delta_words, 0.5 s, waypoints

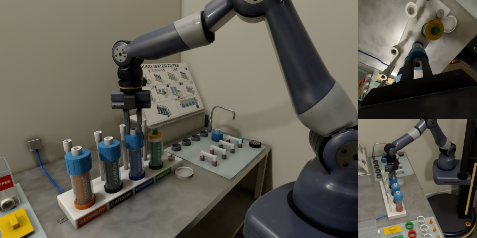R -138 219 570, 0 100 1, 100 0 8, 23. Base. Camera 418, 0 31 95, 100 -1 0

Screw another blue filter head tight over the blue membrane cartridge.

R right 2 down 1 near 3 tipnear 1 cw 68 tipleft 1 close 23 B500500500
